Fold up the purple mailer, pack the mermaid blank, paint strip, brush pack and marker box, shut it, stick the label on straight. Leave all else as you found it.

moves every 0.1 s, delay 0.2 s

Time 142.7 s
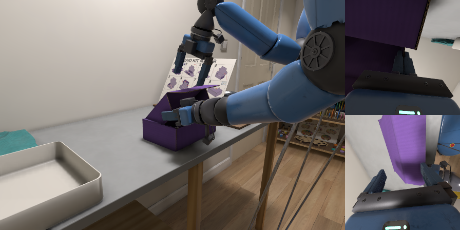C517 R512523433476595522570532437094e598503420 L493552421427525563435502424006e551501314

R500516500
R500515500
R500511501 L500500500500500500516
L499501501
L498501501
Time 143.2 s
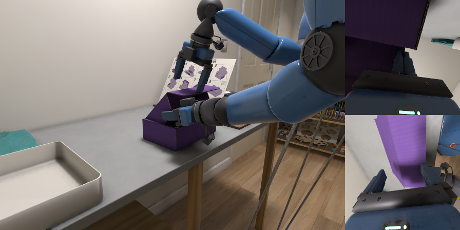C517 R512529433476595522570532437094e600503420 L493552421427524563435502424006e551501314

R500500500 L501499499
L506495495
L512484492502501502500
L516474490505502505500
L518470488507503507500
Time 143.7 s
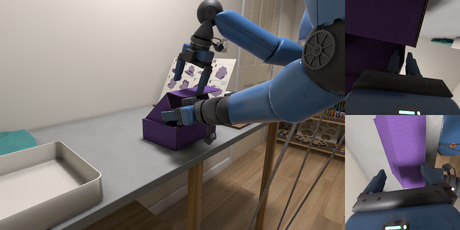C517 R512529433476595522570532437094e600503420 L494550420427524564435502424022e550501313

L517470488507504507518
L513473483502507508500
L508476480498510509500
L501488481494508505500
L495501484492506501500
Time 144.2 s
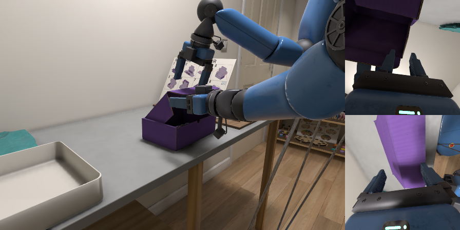C517 R512528432476595520571531437094e600503420 L502537412431511572428497431041e548496300

L492507486491505499500
L492510486490504499500
L491513488489503499500
L489516488488503498500
L488517488487503498500
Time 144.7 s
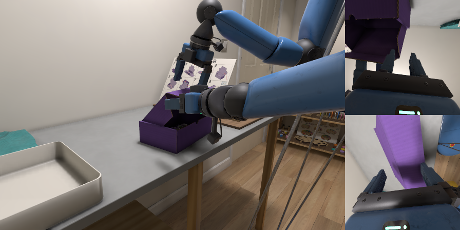C517 R512529433476595521570532436094e600503420 L499540403439525575421483441040e569490296

L486517490487504498500
L477511502487506500500
L468506514487509501500
L470503519491508501500
L478501520495505500500
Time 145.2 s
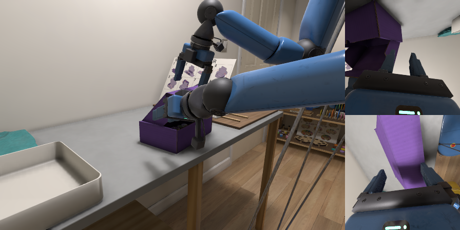C517 R512529433476595522570532437094e600503420 L490547401446542573416472453040e580492309

L483499521497504500500
L483499523497504500500
L478501530496504499500
L472504538494503498500
L468506542493503497500
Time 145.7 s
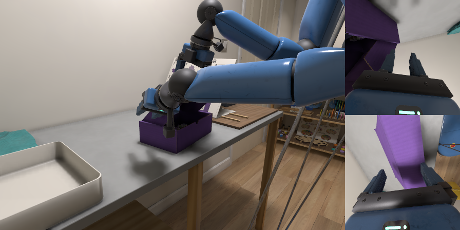C517 R512529433476595522570532437094e600503420 L476548415454549573412468466040e564501324

L468507542493503497500
L470507542493503497500
L473507542493504496500
L475509542492507495500
L478510541491511495500
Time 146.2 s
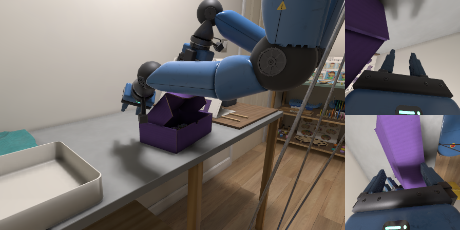C517 R512529433476595522570532437094e600503420 L458552439461561569408469476040e539504345

L485511534492513495500
L494511525492515495500
L503510514493516495500
L508508507494517496500
L513508502495517496500
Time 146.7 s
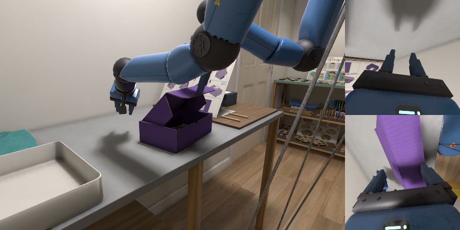C517 R512529433476595521570532437094e600503420 L452558456485574565403476505040e518497364

L515508499496517495500
L517508497496517495500
L518508495495517496500
L518508494495518496500
L519508495496518496500
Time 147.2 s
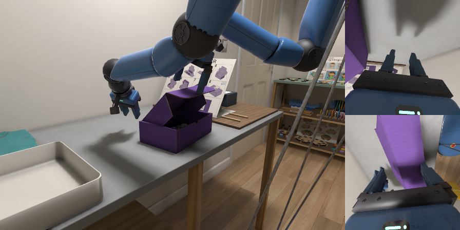C517 R512529433476595522570532437094e600503420 L460562456510579560408485535040e511493369

L522509498496517496500
L527509502496515496500
L531507512497510497500
L532507519
L520504514
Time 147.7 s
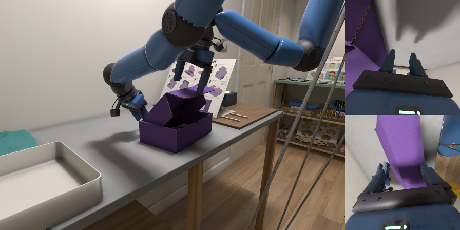C517 R512529433476595522570532437094e600503420 L474568457534582546423496564040e506486378

L507501504
hold
hold
L499499500
hold
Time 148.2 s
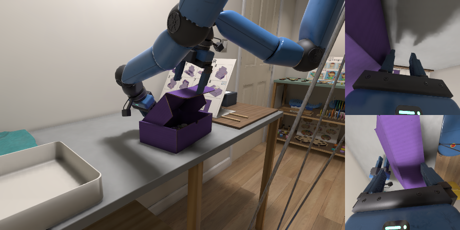C517 R512529433476595522570532437094e600503420 L480569460534582546423496564040e508486380

hold
L499499500
hold
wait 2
R497510494499494498500 L494500487500495500500
R495520490498489497500 L489500476500490500500
